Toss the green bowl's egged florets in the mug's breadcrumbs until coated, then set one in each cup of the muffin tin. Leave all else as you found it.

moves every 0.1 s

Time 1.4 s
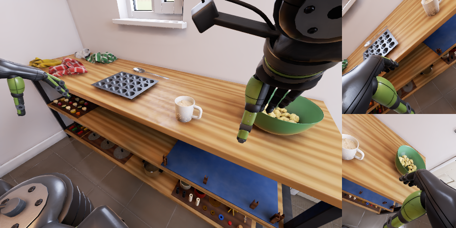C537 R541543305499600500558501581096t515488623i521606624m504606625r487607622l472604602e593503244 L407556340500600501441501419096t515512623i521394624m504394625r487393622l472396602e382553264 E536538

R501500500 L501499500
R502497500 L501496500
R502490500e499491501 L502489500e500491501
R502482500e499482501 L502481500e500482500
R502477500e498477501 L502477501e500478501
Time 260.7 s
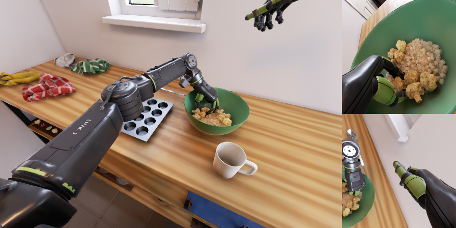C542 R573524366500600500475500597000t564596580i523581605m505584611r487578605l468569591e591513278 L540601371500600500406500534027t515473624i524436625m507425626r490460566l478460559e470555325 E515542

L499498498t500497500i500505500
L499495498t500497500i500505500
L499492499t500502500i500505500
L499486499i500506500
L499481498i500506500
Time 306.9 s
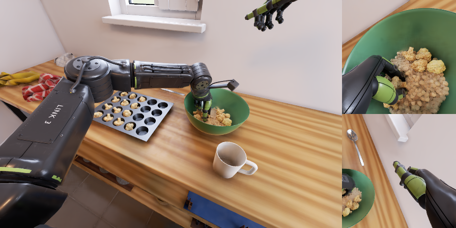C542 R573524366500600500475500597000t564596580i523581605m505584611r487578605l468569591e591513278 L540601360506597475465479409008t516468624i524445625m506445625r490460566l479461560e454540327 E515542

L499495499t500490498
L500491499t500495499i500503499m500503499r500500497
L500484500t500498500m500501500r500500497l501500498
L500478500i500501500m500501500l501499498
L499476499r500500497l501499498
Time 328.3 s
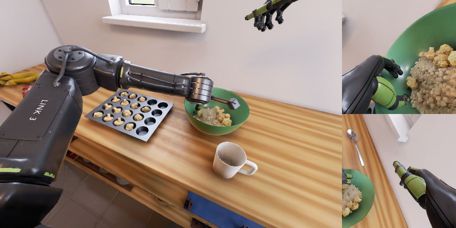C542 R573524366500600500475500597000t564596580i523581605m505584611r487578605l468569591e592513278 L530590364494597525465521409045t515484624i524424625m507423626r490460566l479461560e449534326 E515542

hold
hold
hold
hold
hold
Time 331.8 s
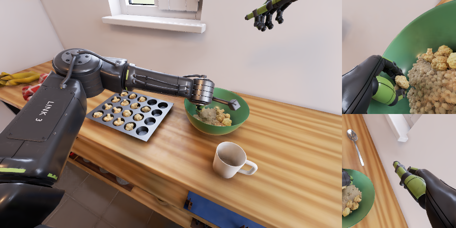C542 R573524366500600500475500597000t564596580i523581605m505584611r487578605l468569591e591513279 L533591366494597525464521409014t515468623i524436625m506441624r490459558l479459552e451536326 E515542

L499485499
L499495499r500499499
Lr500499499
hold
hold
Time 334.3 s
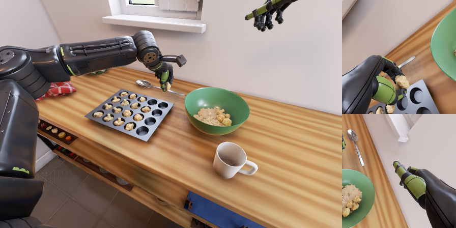C542 R573524366500600500475500597000t564596580i523581605m505584611r487578605l468569591e592513278 L495577382499600506463505407013t515467624i524437625m506442624r490458556l478458551e420534319 E515542

L461524514495500499500t501495499m500502500e477517493
L468524512496500499500i499505499e483516495
L475521510498500499500e488512496
L485516505499500499500t501495499
L493511501499500500500
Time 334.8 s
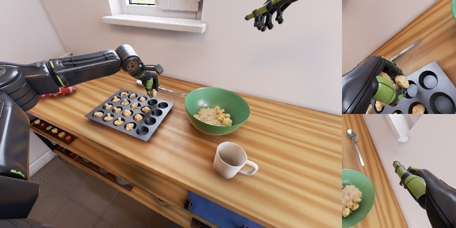C542 R573524366500600500475500597000t564596580i523581605m505584611r487578605l468569591e592513278 L481589387501600500463501407012t515467624i524437625m506442624r490458556l478458551e411541317 E515542

L498503500t501494498
Lm500502499
L501499499
hold
hold
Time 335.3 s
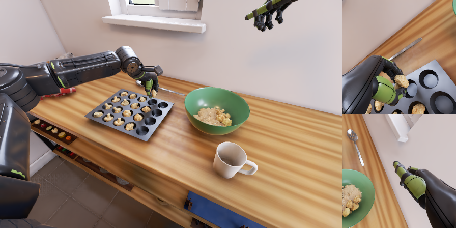C542 R573524366500600500475500597000t564596580i523581605m505584611r487578605l468569591e592513278 L481590387500600500463500407011t516466623i524437625m506443624r490458556l478458551e411541317 E515542

hold
L501498498
L502498498
hold
hold
hold
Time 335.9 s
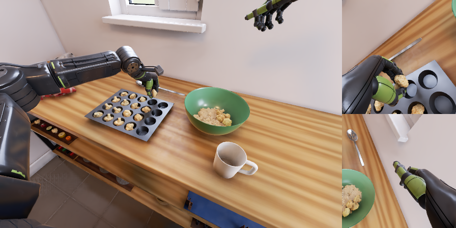C542 R573524366500600500475500597000t564596580i523581605m505584611r487578605l468569591e592513279 L481590387500600500463500407011t516466623i524437625m506443624r490458556l478458551e411541317 E515542

L495502500
L491506501
L493510501t500496499i499505499m500501500
L499513500
L501512499
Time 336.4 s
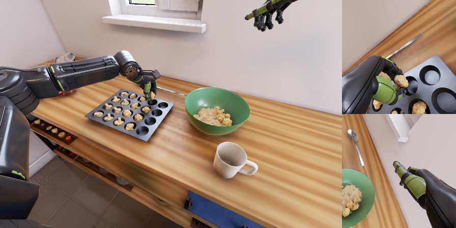C542 R573524366500600500475500597000t564596580i523581605m505584611r487578605l468569591e592513279 L479594388500600500463500407011t515466623i524438625m506443624r490458556l478458551e410544316 E515542

L501509498t500496499i500504499
L500504499t500499500i500501500m500501500
Lt500501500i500499500m500499500
L500499499t500503500i500496500m500497500
Li500497500
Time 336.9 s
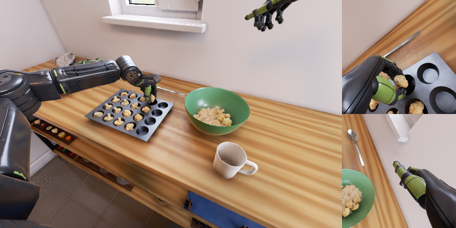C542 R573524366500600500475500597000t564596580i523581605m505584611r487578605l468569591e592513279 L478597388500600500463500407013t515467623i524437625m506443624r490458556l478458551e410545316 E515542

hold
hold
Lt501500500m500499500
Lt501501500i500498500m500498500
hold
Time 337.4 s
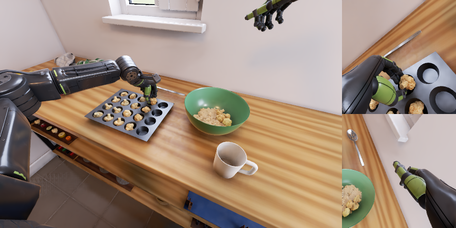C542 R573524366500600500475500597000t564596580i523581605m505584611r487578605l468569591e592513279 L478597388500600500463500407017t515469623i524434625m506440624r490458556l478458551e410545316 E515542

Lt500501500
Lm500499500
L501499499t500502500i500497500m500494500r500501501l500501501
Lt500504501i500496500m500493501r500501504l500502504
Ll500501503
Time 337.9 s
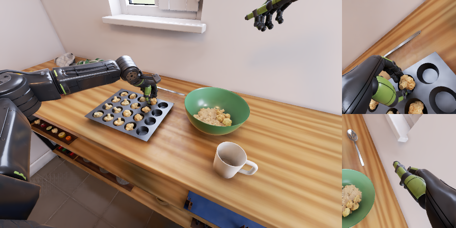C542 R573524366500600500475500597000t564596580i523581605m505584611r487578605l468569591e592513279 L479597388500600500463500407022t515471623i524433625m506436624r490458557l478459552e410545316 E515542

L500499499t500503501i500495500m500496501r500501507l501502504
Lt500504500i500493500m501494501l501501504
Lt499505501m501494501r500501505l501501504
L501499499t499505500i500494501m501495501r500500502
Li500498501m500496501r500500501
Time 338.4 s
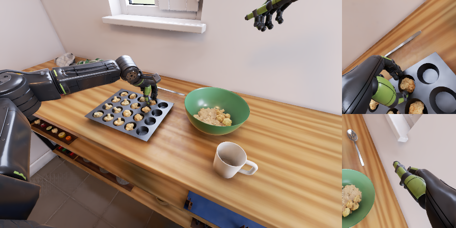C542 R573524366500600500475500597000t564596580i523581605m505584611r487578605l468569591e592513279 L479597388501600501463501407034t515476624i524426625m507429625r490460565l479461558e410545317 E515542

Lt500505500i500501500m500495500l500500501
L500500499i500502500
Li500501500m500495500
hold
hold
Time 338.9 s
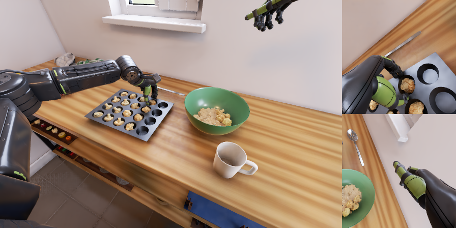C542 R573524366500600500475500597000t564596580i523581605m505584611r487578605l468569591e592513279 L479597388501600501463501407042t515481624i524425625m507423625r490460566l479461559e410545317 E515542

L500499498
L500498499m499500500
L500495499m499501500
L500493499m500502500
L501494499m500503500
hold
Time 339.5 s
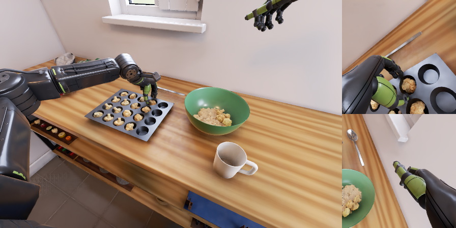C542 R573524366500600500475500597000t564596580i523581605m505584611r487578605l468569591e592513279 L479596388500600500463500407042t515482624i524425626m506424625r490460566l479461559e410544316 E515542

hold
L500498499
L500497499
L502493498500501500500
L506488497500502500500t500503500i500497500m500497500
L515481495500504500500e508490503
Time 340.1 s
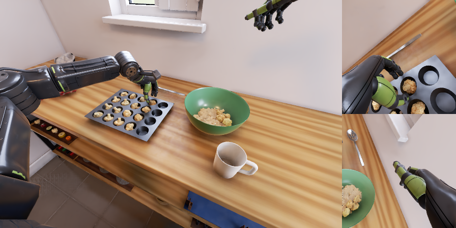C542 R573524366500600500475500597000t564596580i523581605m505584611r487578605l468569591e592513278 L480593388501600500462500408042t515482624i524425626m506425625r490460566l479461559e410543316 E515542

L526476491500506500500t500502500e513486505
L537475488501510500500
L545476486500512500500
L548477484500513501500
L550477484500514500500
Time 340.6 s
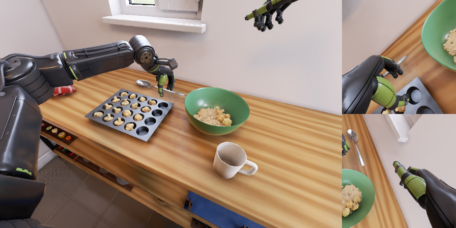C542 R573524366500600500475500597000t564596580i523581605m505584611r487578605l468569591e592513278 L500581381500600500445500417047t515484624i524423626m506422625r490460566l479461559e421537321 E515542

L549481484500513500500e532491509
L548486484500513500500e534491508
L548492484500513500500
L550498484500513500500
L551503483500513500500
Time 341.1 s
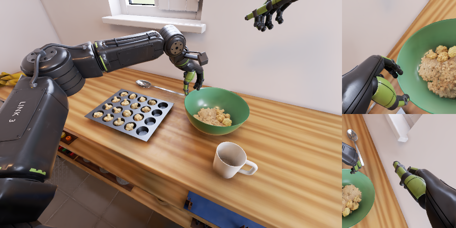C542 R573524366500600500475500597000t564596580i523581605m505584611r487578605l468569591e592513279 L524575374500600500427500431047t515484624i524423626m506422625r490460566l479461559e440535325 E515542

L551505483501512499500e539504504
L551506483501513499500e542505502
L549506483500513500500e544509500
L543509485500511500500e539510498
L534511488500509499500e531509497
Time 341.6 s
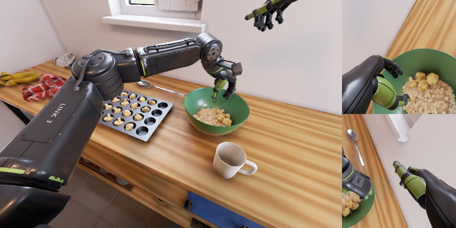C542 R573524366500600500475500597000t564596580i523581605m505584611r487578605l468569591e591513278 L552578364499600500413499451047t515484624i524423626m506422625r490460566l479461559e462538326 E515542

L520510493500505499500e519509498
L508509496501502500500
L502509498
L499511499500500499500
L498515499
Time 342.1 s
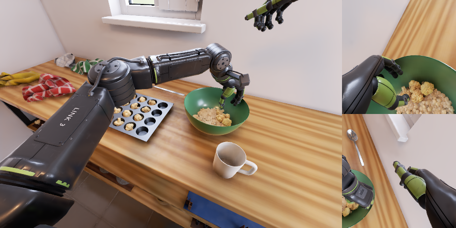C542 R573524366500600500475500597000t564596580i523581605m505584611r487578605l468569591e592513278 L561585362500600500410500457047t515484624i524423626m506422625r490460566l479461559e467542325 E515542

L497518499
L497518499
L495516498
L494514498
L492513497
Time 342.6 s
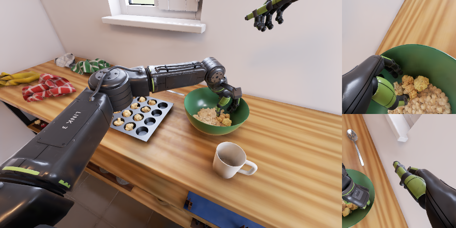C542 R573525366500600500475500597000t564596580i523581605m505584611r487578605l468569591e591513278 L559595362500600500410500457047t515484624i524423626m506422625r490460566l479461559e465547327 E515542

L489509496
L486506496e487499502
L483503495
L482500495
L481499495
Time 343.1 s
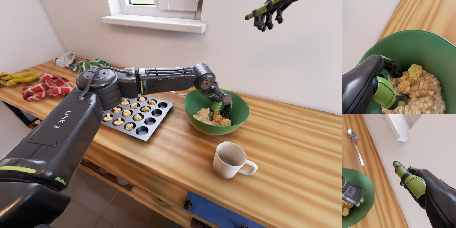C542 R573524366500600500475500597000t564596580i523581605m505584611r487578605l468569591e591513278 L551599360500600500410500457047t515484624i524422626m506422625r490460566l479461559e456547328 E515542

L482497495
L486492496
L490487496
L495485497
L497485499t500499500
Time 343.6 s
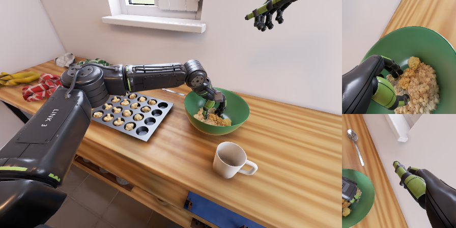C542 R573524366500600500475500597000t564596580i523581605m505584611r487578605l468569591e592513278 L545594358500600501410501457047t515484624i524422626m506422625r490460566l479461559e449545328 E515542

L497483500t501494499i500503499m500502499l500500499
L495479501t500497500i500504500m500504500l500499500
L491467501t500496500i500502500m500502500e496485498
L487458502t500500501i500501500m500502500e492479496
L479459503t500496500i500502500
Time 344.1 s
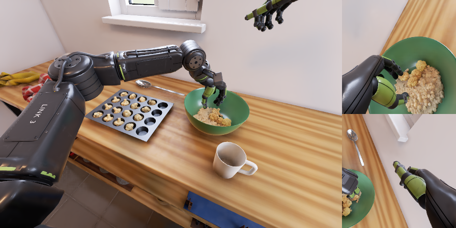C542 R573524366500600500475500597000t564596580i523581605m505584611r487578605l468569591e592513278 L541580359500600501410501457040t515480624i524425625m506425625r490460566l478460559e446538326 E515542

L469466505t500501500i500501500l501500500
L459475506
L452483507i500499500
L450487507
L453488507e468500491
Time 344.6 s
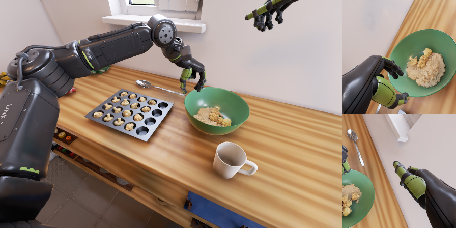C542 R573524366500600500475500597000t564596580i523581605m505584611r487578605l468569591e592513278 L522567362501600501410501457040t515481624i524426625m506426625r490460566l479460559e429535323 E515542

L464491505e477498492
L478494502499500501500
L490496501
L498498500
hold
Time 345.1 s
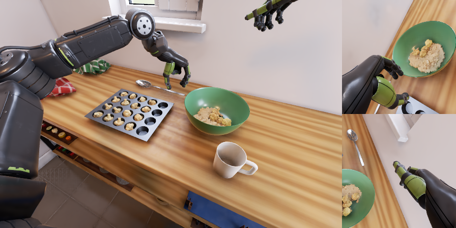C542 R573524366500600500475500597000t564596580i523581605m505584611r487578605l468569591e592513279 L508564365500600500410500457040t515481624i524425625m506426625r490460566l479460559e421535320 E515542

hold
hold
hold
hold
hold
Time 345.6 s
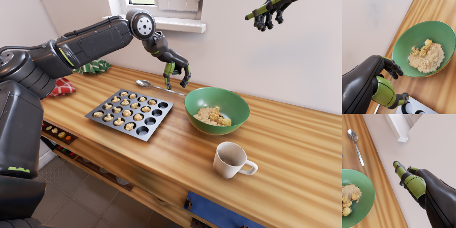C542 R573524366500600500475500597000t564596580i523581605m505584611r487578605l468569591e592513279 L508564365500600500410500457040t515481624i524425625m506426625r490460566l479460559e422535320 E515542

hold
L501495499
L503492499t500495500i500505500m500504500
L509493500501502501500
L517498500502503503500t500495500i500505500m500504500
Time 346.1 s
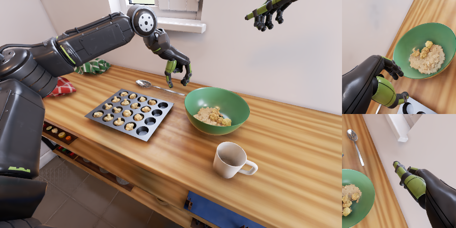C542 R573524366500600500475500597000t564596580i523581605m505584611r487578605l468569591e592513279 L509562365499600500409499459034t515478624i524429625m506428625r490460566l479460559e424534321 E515542

L528505500502504504500t500496500i500505500m500504500
L536513501502505505500t500496500m500504500
L541518502503505506500t500499500i500501500m500501500
L543520501504506506500t500496499i500502500m500501500e545501507
L543520501504506506500t500499500i500501500m500502500e547502504
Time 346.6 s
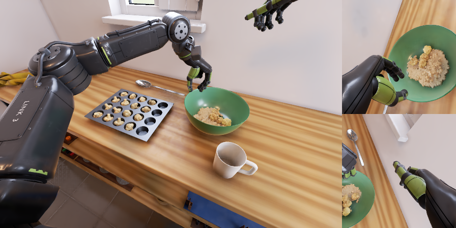C542 R573524366500600500475500597000t564596580i523581605m505584611r487578605l468569591e591513278 L529570366489599505406492467026t515473624i524433625m506432625r490460566l479460559e444534325 E515542

L544521501503506506500t500496500i500502500m500502500e551504501
L543521502503506505500t501493499i500504499m500503499r500500498l500500498
L541520502504506505500t500501500i500499500m501500500r500500501l500501500
L533521501503506505500i500499500r500500501
L524519501502504504500t499504501
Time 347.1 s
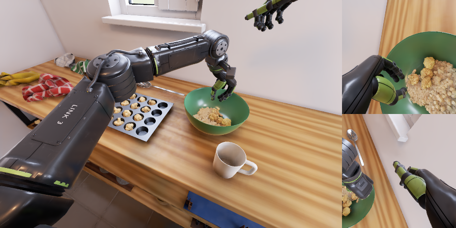C542 R573524366500600500475500597000t564596580i523581605m505584611r487578605l468569591e591513278 L551582368479597512404482478021t515470624i524435625m507434625r490460566l479461559e471538324 E515542

L513514501502502502500
L504509501
L499503501
hold
L499499499
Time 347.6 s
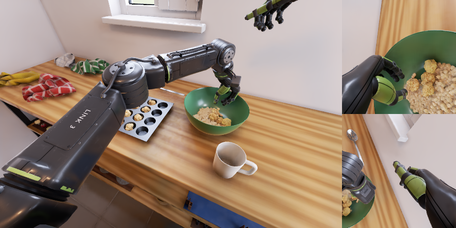C542 R573524366500600500475500597000t564596580i523581605m505584611r487578605l468569591e591513278 L555587369478596514404481479023t515472625i524435625m507434625r490460566l479461559e476541323 E515542

hold
hold
hold
L498498499
L497499499
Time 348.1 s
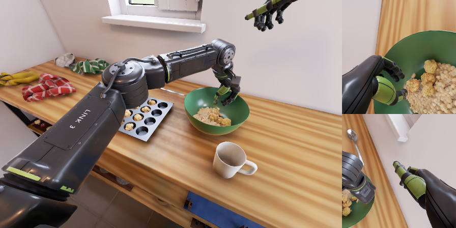C542 R573524366500600500475500597000t564596580i523581605m505584611r487578605l468569591e591513278 L555587368478597514404481479023t515472625i524435625m507434625r490460566l479461559e476541323 E515542

hold
hold
hold
hold
hold
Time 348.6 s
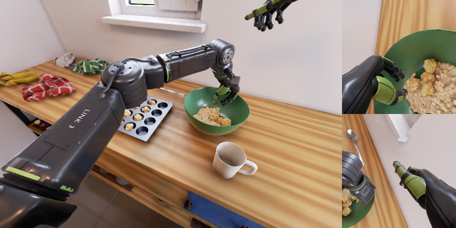C542 R573524366500600500475500597000t564596580i523581605m505584611r487578605l468569591e591513278 L554587369478597514404481479023t515472625i524435625m507434625r490460566l479461559e476541323 E515542

L501507497
L502515496
L499518497
L496517500t500494499i500504500m500504500
L496512501t500494499
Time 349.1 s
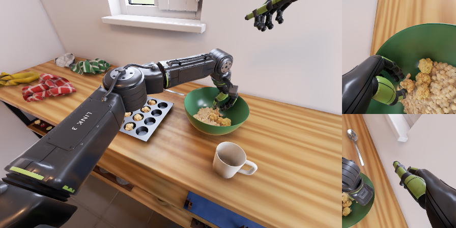C542 R573524366500600500475500597000t564596580i523581605m505584611r487578605l468569591e591513278 L554595368478597514404481479022t515471625i524435625m507434625r490460566l479461559e475545324 E515542

L497506500t500494500i500505500m499504500
L497503499500501500500i500505500m499504500
L498501499t500497500i500505500m500504500
Lt500496500i500505500m500504500
Lt500501500i500505500m500499500
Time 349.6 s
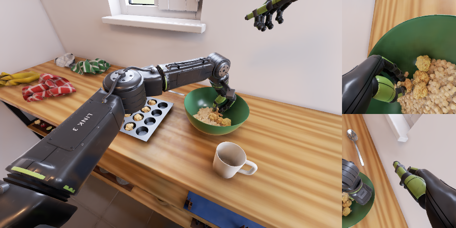C542 R573524366500600500475500597000t564596580i523581605m505584611r487578605l468569591e591513278 L554597368478597514404481480009t515466625i524442626m506440625r490460566l479461559e474546324 E515542

Lt500498500i500501500m500501500
Lt501494498i499502499m500502499r500500499l500499499
Lt501490497m500504499r500500497l501500497
L499498499t501492498m500503499
L499496499t501493498i499503499r500500497l501500497
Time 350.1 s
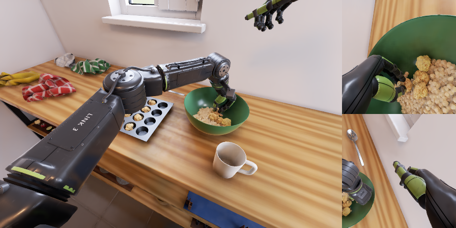C542 R573524366500600500475500597000t564596580i523581605m505584611r487578605l468569591e591513278 L554597368478597514404481480007t515464624i524443626m506440625r490460564l479461557e474546324 E515542

L499493499m500504498r500500497l500500497e502494499
L499490499t500494498
L497486499r500500497l500500498
L491480497499499499500
L483473494499498498500r500499497l500499498
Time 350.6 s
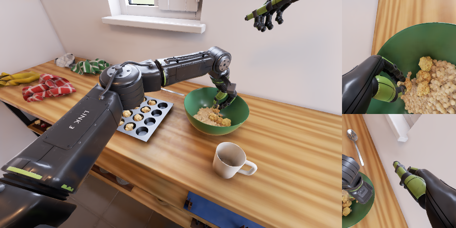C542 R573525366500600500475500597000t564596580i523581605m505584611r487578605l468569591e591513278 L552591368478597513404481479007t515464624i523443625m506441625r490460560l479461554e472542324 E515542

L472471490499496497500
L463471488498495497500t500493498
L457472486498495496500r499499498l500499499e451484502
L455473485498495496500t500492497i500504498e449485498
L455476484498495496500t500491497m500504498l500499499e449490495
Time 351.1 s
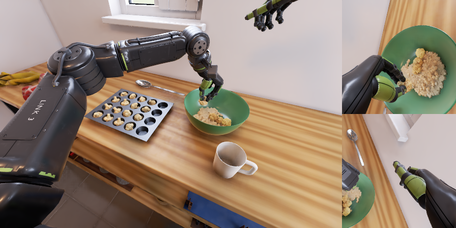C542 R573524366500600500475500597000t564596580i523581605m505584611r487578605l468569591e591513278 L533576361484598510405487472007t515464624i523443625m506441625r490459557l478459552e447533326 E515542

L455479484497495496500t500490497i499505498m500505498r500499499l500499499e451494493
L453486484497495497500i499504499
L452493483498495497500r500498499
L452500483498495496500
L453507484497495496500
